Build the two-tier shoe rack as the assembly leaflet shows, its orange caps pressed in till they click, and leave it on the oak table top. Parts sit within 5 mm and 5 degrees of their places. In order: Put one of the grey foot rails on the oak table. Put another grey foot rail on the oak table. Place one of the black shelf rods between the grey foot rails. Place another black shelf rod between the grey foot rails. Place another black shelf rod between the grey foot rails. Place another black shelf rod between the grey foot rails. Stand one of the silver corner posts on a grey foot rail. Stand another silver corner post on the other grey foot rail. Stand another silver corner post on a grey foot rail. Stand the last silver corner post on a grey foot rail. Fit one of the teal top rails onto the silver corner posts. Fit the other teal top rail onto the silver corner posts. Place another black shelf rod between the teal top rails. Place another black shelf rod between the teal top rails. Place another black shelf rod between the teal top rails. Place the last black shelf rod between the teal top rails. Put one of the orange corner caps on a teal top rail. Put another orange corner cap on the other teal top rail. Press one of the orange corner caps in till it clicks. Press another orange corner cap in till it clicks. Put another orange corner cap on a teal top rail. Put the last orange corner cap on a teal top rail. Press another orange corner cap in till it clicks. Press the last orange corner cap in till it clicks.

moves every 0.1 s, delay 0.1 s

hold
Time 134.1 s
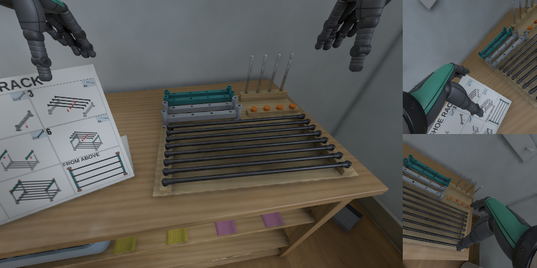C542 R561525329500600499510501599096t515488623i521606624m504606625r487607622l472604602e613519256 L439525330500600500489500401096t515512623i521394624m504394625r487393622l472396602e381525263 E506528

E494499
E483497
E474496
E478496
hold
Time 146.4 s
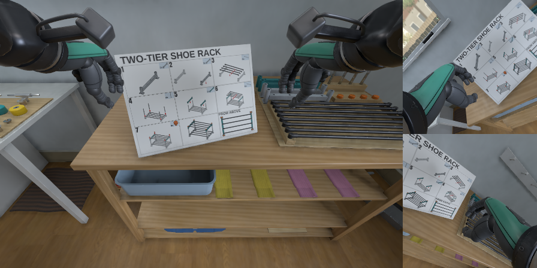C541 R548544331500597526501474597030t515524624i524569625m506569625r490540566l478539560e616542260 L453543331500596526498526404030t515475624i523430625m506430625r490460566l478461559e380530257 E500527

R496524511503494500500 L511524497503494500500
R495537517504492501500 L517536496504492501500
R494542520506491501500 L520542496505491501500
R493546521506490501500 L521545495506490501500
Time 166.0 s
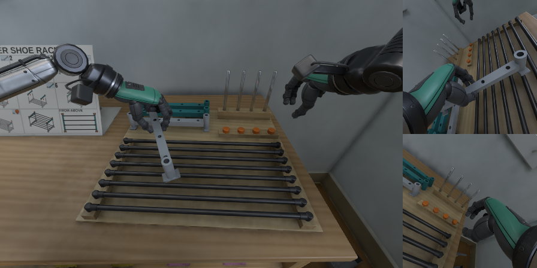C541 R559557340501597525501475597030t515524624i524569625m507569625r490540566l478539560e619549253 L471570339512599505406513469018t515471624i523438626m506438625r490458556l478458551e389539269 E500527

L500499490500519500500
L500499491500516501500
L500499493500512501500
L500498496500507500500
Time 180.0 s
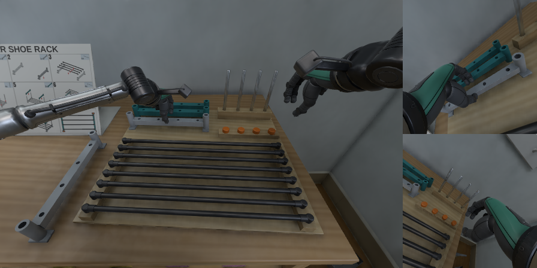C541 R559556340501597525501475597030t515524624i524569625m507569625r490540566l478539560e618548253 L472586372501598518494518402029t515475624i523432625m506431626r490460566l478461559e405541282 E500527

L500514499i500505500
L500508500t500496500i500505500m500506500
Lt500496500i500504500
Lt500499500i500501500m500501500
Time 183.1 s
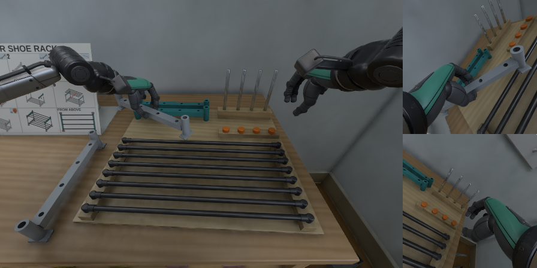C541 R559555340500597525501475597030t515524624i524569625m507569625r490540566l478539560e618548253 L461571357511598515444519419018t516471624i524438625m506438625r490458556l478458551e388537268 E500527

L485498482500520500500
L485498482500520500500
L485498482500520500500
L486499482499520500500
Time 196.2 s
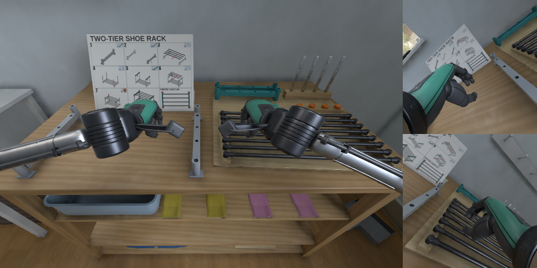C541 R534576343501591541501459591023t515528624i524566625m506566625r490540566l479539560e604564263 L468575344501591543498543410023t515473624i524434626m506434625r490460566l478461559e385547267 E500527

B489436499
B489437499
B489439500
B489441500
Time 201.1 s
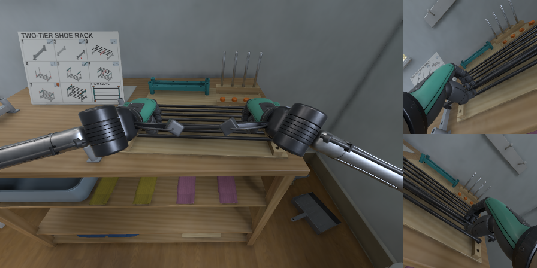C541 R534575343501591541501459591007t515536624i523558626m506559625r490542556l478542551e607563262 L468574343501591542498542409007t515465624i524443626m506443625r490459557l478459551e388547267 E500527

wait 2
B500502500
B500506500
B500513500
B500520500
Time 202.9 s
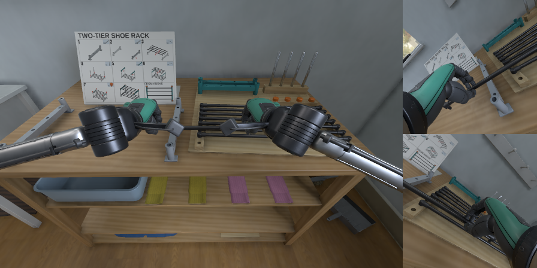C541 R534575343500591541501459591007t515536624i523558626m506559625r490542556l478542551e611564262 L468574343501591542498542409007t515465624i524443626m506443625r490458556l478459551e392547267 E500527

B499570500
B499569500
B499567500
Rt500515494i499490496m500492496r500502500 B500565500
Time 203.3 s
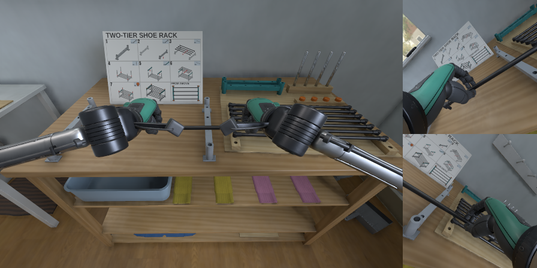C541 R534575343501591541501459591007t515536624i523558626m506559625r490542556l478542551e611564262 L468574343501591542498542409007t515465624i524443626m506443625r490458556l478459551e392547267 E500527

B499562500
B500559500
B499555500
B500550500
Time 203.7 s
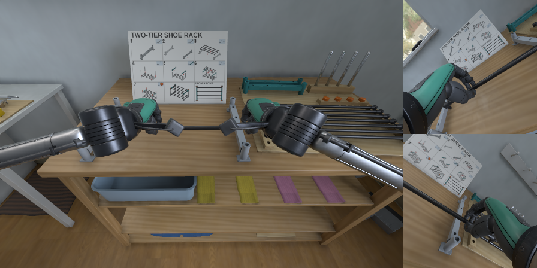C541 R534575343501591541501459591007t515536624i525557625m506558624r490543556l478542551e610564262 L468574343501591542498542409007t515465624i524443626m506443625r490458556l478459551e391547267 E500527

B499545500
B500539500
B500533500
B500527500
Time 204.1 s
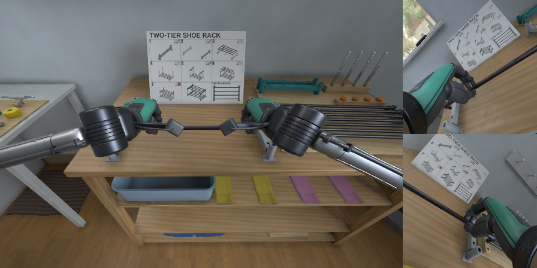C541 R534575343501591541501459591007t515536624i525557625m506558624r490543556l478542551e608564262 L468574343501591542498542409007t515465624i524443626m506443625r490458556l478459551e389547267 E500527

B499520500
B500513500
Lt500485494i498510496r500499500 B500506500
hold
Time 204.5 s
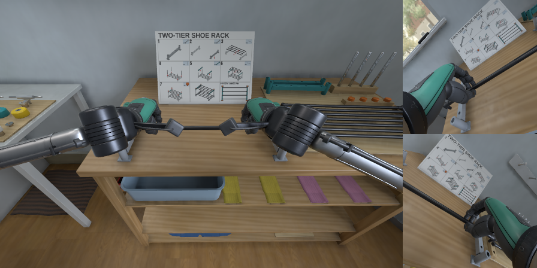C541 R534575343501591541501459591007t515536624i525557625m506558624r490543556l478542551e608564262 L468574343501591542498542409007t515465624i524443625m506443625r490458556l478459551e389547267 E500527

hold
hold
hold
hold
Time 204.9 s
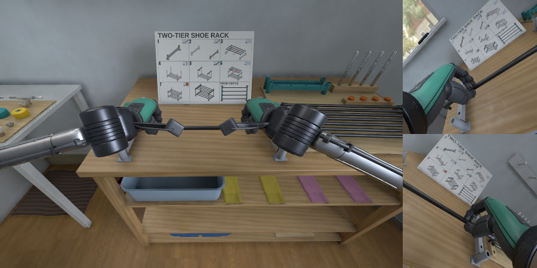C541 R534575343501591541501459591007t515536624i525557625m506558624r490543556l478542551e607564262 L468574343501591542498542409007t515465624i523443625m506443625r490457556l478459551e388547267 E500527

hold
hold
R501508499 L501508499
R502517499 L502516499
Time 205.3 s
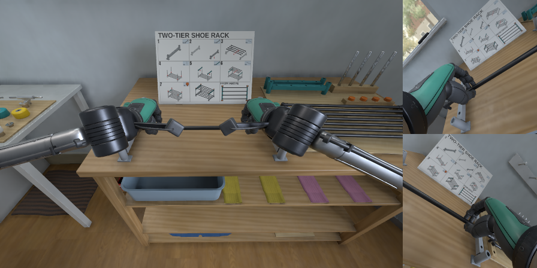C541 R534575343501591541501459591007t515536624i525557625m506558624r490543556l478542551e607564262 L468574343501591542498542409007t515465624i523443625m506443625r490457556l478459551e388547267 E500527

R502519499 L502519499
R501515499 L501515500
R500508499 L500508500
hold
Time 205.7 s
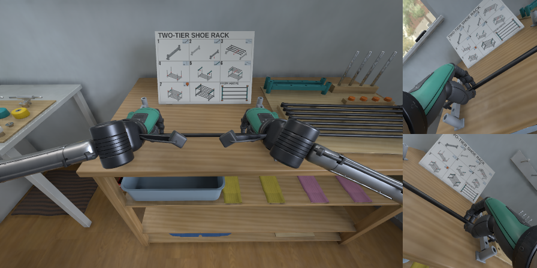C541 R534582342501591541501459591007t515536624i525557625m506558624r490543556l478542551e608566260 L469581343501591542498542409007t515465624i523444625m506443625r490457556l478459551e389550266 E500527

hold
Rt501517494m500494497
R500500500
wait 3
R501502500501500500500 L500503499501500500500
R501504500 L500505499
R501506500 L500506500
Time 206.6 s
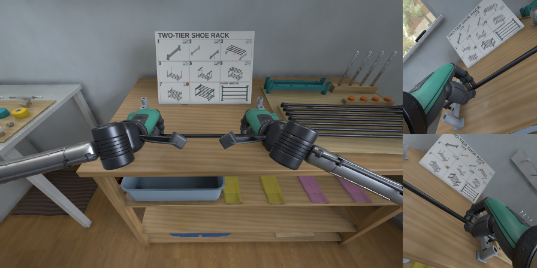C541 R534583342501591542501458591007t515536624i525557625m507558624r490543556l478542551e608566259 L469582343501590543498543410007t515465624i523444625m506443625r490457556l478459551e389551266 E500527

R500505500 L500504500
R500504500 L500504500
R500503500 L500504500
R500502499 L500503500
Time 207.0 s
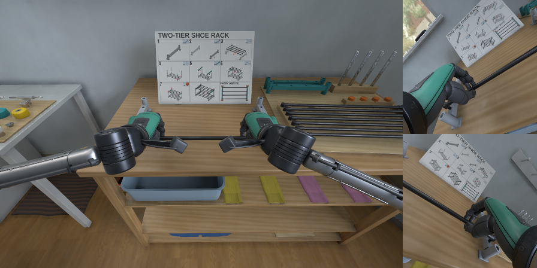C541 R534585342501591542501458591007t515536624i525557625m507558624r490543556l478542551e608567259 L469584343501590543499543410007t515465624i523444625m506443625r490457556l478459551e389552266 E500527

R500501499
hold
hold
hold
R500505500t501508498i499495499m500497499 L500505499t500492498i499505499m500503499
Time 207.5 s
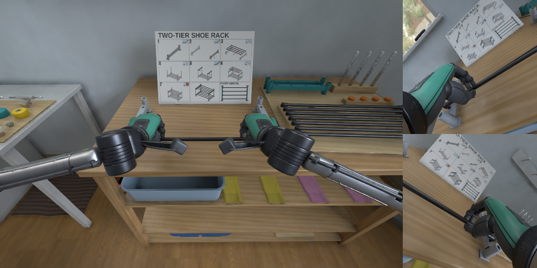C541 R534586342501591542501458591007t515536624i525557625m507558624r490543556l478542551e608567258 L469585343501590543498543410007t515465624i523444625m506443625r490457556l478459551e389552266 E500527

R500509500t499500500i500499500m500499500 L500509499t499500500i500501500m500501500
R500507500t500499500i500501500m500501500 L500507500t500501500i500499500m500499500
Rt500499500i500502500m500502500 Lt500501500i500498500m500498500
Rt500499500i500502500m500503500 Lt500502500i500498500m500497500
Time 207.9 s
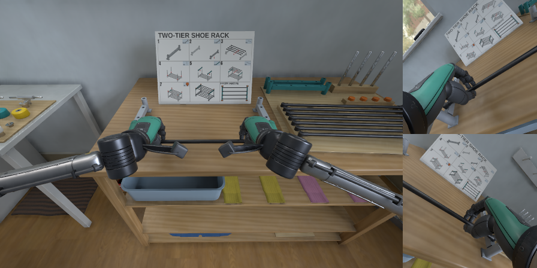C541 R534588343501591542501458591010t515533624i525559626m507559625r490543556l478542551e608568258 L469587343501590543498543410010t514467624i524442626m506442625r490457556l478459551e389553266 E500527

Rt500498500i500503500m500503500 Lt500502500i500497500m500497500
Rt500495500i500506500m500505500r500498503l500499503 Lt500505500i500493500m500494500r500501502l500500502
Ri499505500r500499503 Lt501503500r500502506l500501503
Rr500498506l501498506 Lm500496500r500501505l501503504
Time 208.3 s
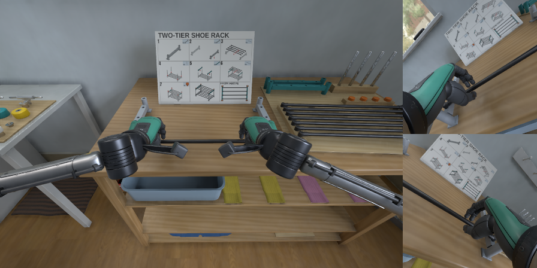C541 R534588342501591542501458591019t515530624i525564626m507564625r490542558l478541552e608568258 L469587343501590543498543410019t514471624i524437626m506437625r490458558l478459552e389553266 E500527

R500494500r500499504 L500494500l501502505
R500482500t500499500r500500504l500500503 L500482500t500501500r500500502l500500503
R499473500499500500500r500500502l500500502e500489508 L500472500499500500500r500500502l500500503e499487503
R498470500r500500502e498489511 L499470501r500500502e499485504
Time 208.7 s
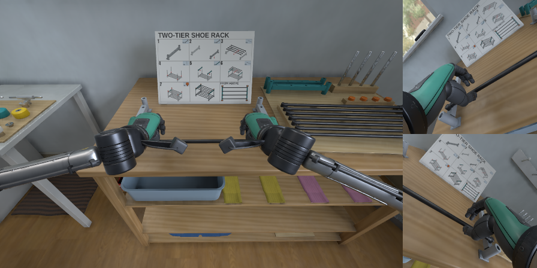C541 R534584343501591542501458591022t515528624i524565626m507565625r490541563l478540557e608567258 L469583343501590543498543410023t515472624i524434626m506434625r490459563l478461557e389552266 E500527

R497476501e497492510 L498476501r500500502
R498489500r500500501l501500501 Ll500500501
Rr500499501 L500496500r500501501
Lr500501501
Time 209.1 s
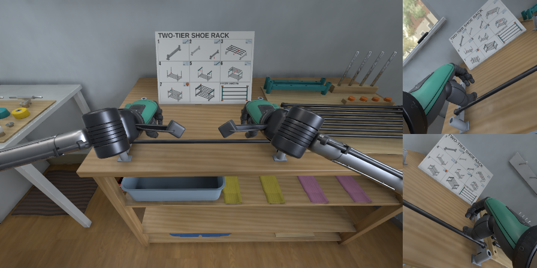C541 R534576343501591541501459591022t515528624i524565626m507565625r490541565l479539559e607564262 L469575344501591542498542409023t515472624i524434626m506434625r490459565l478461559e389548267 E500527

R500499500r500499501 Lr500501501
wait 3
B500499500
B500494500
B501487500
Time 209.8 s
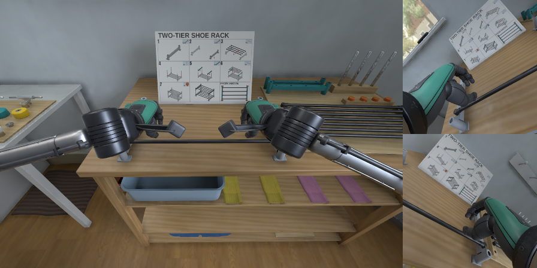C541 R534576343501591541501459591022t515528624i524565626m507565625r490540566l479539559e607564262 L469575344501591542498542409023t515472624i524434626m506434625r490460566l478461559e389548267 E500527

B502479500
B502472500
B502464500
B502458500
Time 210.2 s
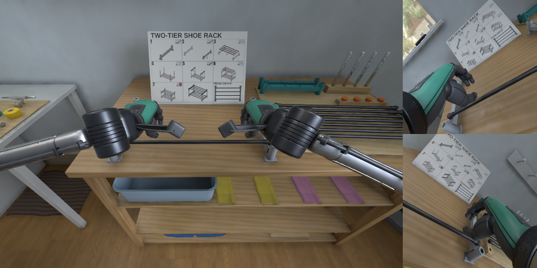C541 R534576343501591541501459591022t515528624i524565626m507565625r490540566l479539559e607564262 L469575344501591542498542409023t515472624i524434626m506434625r490460566l478461559e389548267 E500527

B503452501
B503447501
B504442500
B504438500
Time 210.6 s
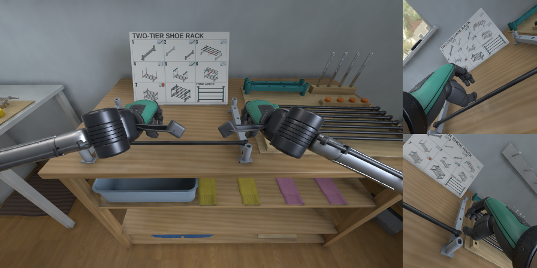C541 R534576343501591541501459591022t515528624i524565626m507565625r490540566l479539559e604564262 L469575344501591542498542409023t515472624i524434626m506434625r490460566l478461559e386548267 E500527

B504434500
B504431500
B504429500
B505428500
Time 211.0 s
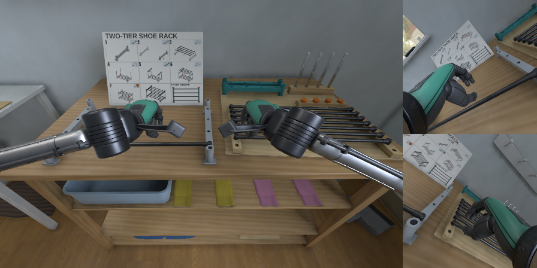C541 R534576343501591541501459591022t515528624i524565626m507565625r490540566l479539559e603564262 L469575344501591542498542409023t515472624i524434626m506434625r490460566l478461559e385548267 E500527

B505428500
B505428500
B504429501
B504431501
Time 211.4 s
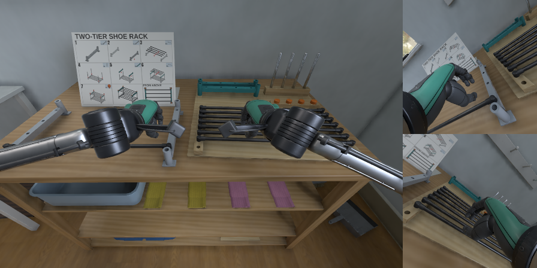C541 R534576343501591541501459591022t515528624i524565626m507565625r490540566l479539559e603564262 L469575344501591542498542409023t515472624i524434626m506434625r490460566l478461559e385548267 E500527

B504434500
B504437500
B503442500
B503447500
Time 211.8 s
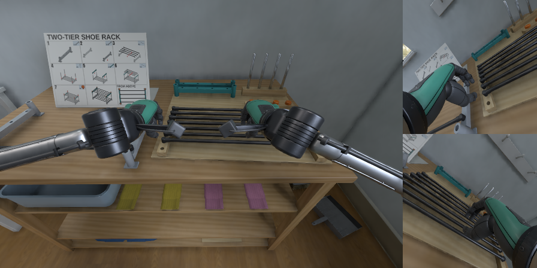C541 R534576343501591541501459591022t515528624i524565626m507565625r490540566l479539559e604564262 L469575344501591542498542409023t515472624i524434626m506434625r490460566l478461559e385548267 E500527

B503452500
B503457501
B502464500
B502471500
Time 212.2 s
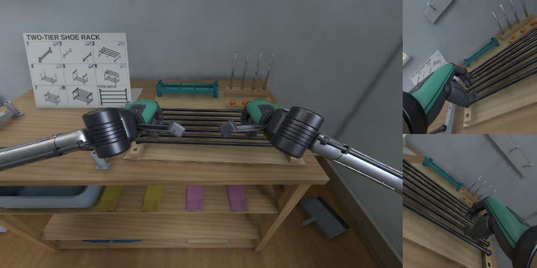C541 R534576343500591541501459591022t515528624i524565626m507565625r490540566l479539559e605564262 L469575344501591542498542409023t515472624i524434626m506434625r490460566l478461559e386548267 E500527

B501479500
B501486500
L498500500
hold
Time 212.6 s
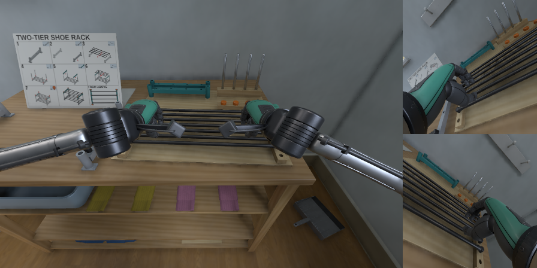C541 R534576343500591541501459591022t515528624i524565626m507565625r490540566l479539559e606564262 L469575344501591542498542409023t515472624i524434626m506434625r490460566l478461559e388548267 E500527

hold
hold
hold
hold
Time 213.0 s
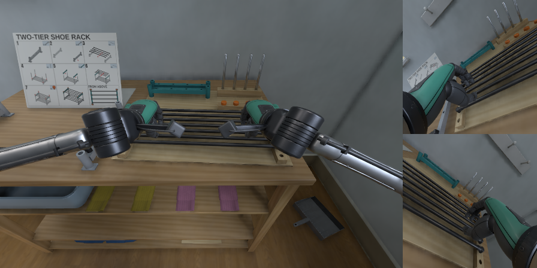C541 R534576343501591541501459591022t515528624i524565626m507565625r490540566l479539559e607564262 L469575344501591542498542409023t515472624i524434626m506434625r490460566l478461559e389548267 E500527

hold
hold
R499511497500502500500 L499512501500502500500
R499523495500503500500 L498523503500503500500
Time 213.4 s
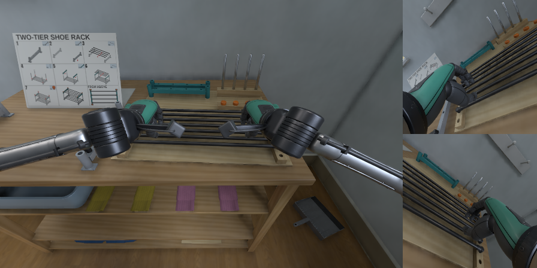C541 R534578343501591541502459591022t515528624i524565626m507565625r490540566l479539559e607565262 L469577344501591542497542409023t515472624i524434626m506434625r490460566l478461559e388548267 E500527

R499528495500503500500 L497528503500503500500
R499525497t500503500i500496500m499498500 L498525502500502500500t500498500i500504500m500503500
R499521498500501500500t500505500i500494500m499496500 L499521501t500495500i500506500m500505500
R500517499t500505500i500494500 L500517500i500506500m500505500
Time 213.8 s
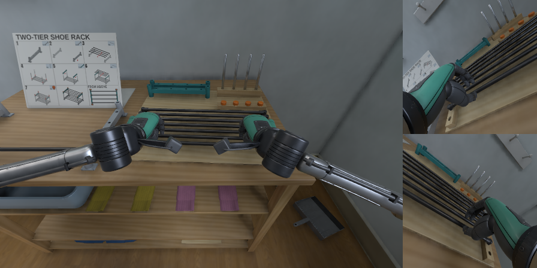C541 R533587341502591541504459591019t515529624i524563626m506564625r490540566l479539559e606568260 L468586345502591542495542409020t515471624i524436626m506436625r490460566l478461559e388551265 E500527

R501510500t500505500i500494500m500496501 L500510500t500496500i500507499m500505500
Rt500504500i500494500m500496501 Lt500496500i500507499m500505500
Rt500502500i500498499m500495500 Lt500496500i500506500m500505500
Rt500499500m500494500 Lt500501500i499500500m500505500
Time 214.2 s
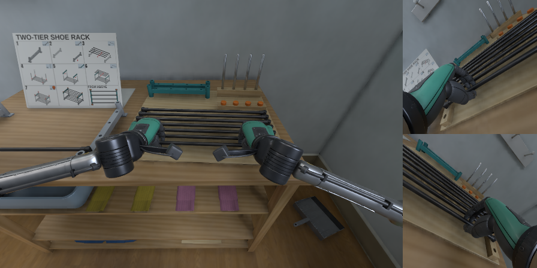C541 R533591341502591541505459591010t515534625i524558626m506559626r490540566l479539559e606570258 L468590345502591542495542409009t515467625i524443626m506442626r490460566l478461559e388553264 E500527

Rt500502499i499498499m500499499 Lt500495499i499503499m500502499
Rt501509498i499493499m500497498r500500499 Lt501488496i499506497m500504497r500499498l501500498
Rt501516495i498491497m500494496r500500497l500500498 Lt502482494i498509497m500507496r500500497
Rt502519493i498489496m500492496 Li498509496r500500497l501499497
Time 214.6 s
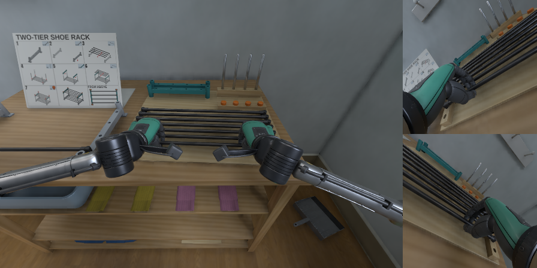C541 R533591341502591541505459591008t515534625i524557626m506557625r490540565l479539559e606570258 L468590345502591542495542409007t515465624i524443626m506443625r490460564l479461558e388553264 E500527

R500498500r500500497l501500497 L500498499t501483494i498510496m499508496r500500497
R500490500t502518494r500500497 L500490499r500500497l501500498
R499480500r500500497l501501498e500492506 L500481499r500500497l500500498e498490502
R500475500r500500497l500500498e501490507 L500475499r500500497l500500498
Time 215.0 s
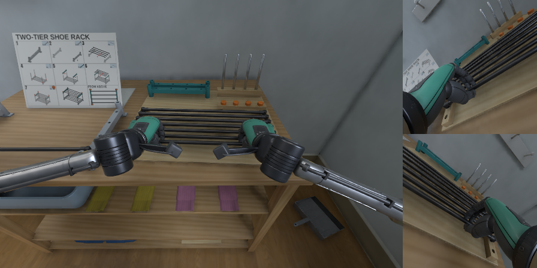C541 R533587341502591541505459591007t515535624i524556626m507557625r490540561l479540555e606568259 L468586345502591542495542409007t515465624i524443625m506443625r490460560l479460555e388552264 E500527

R501474501500499500500e501490506 L501473498500499500500
R501473503500497500500m499493497r500501497l500500498e502490505 L501472497500497500500t502483494r500499497l500499498
R502473505501496500500l500501498 L502474496500496500500
R501482504l500501498 L501483497
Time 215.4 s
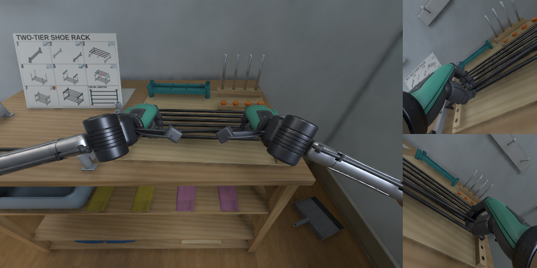C541 R534576343501591542502458591000t515544622i523552624m506552623r490541558l479540553e607564262 L468576344501591542498542409007t515465624i524444625m506443625r491459557l479459552e388548266 E500527

R501493501500499500500i498494498m500497499r500501499 L501493498r499499499l500499499
Rl500501499
Rr499501499
Rm500496498r499501499l500501499 Lr500498499
Rt501510496i499493497
Rr500501499
hold
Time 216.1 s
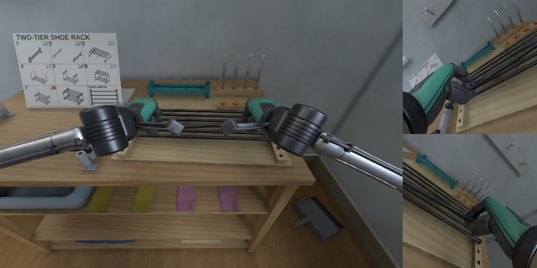C541 R534575343500591542501458591000t515544622i523551624m507551623r490542556l478542551e607564262 L468574343501591542499542409007t515465624i524444625m506443625r490457556l478458551e388547267 E500527

hold
Ri498494498 B500504500
B501510500
R498499500i498493498 B501518500
B501525500
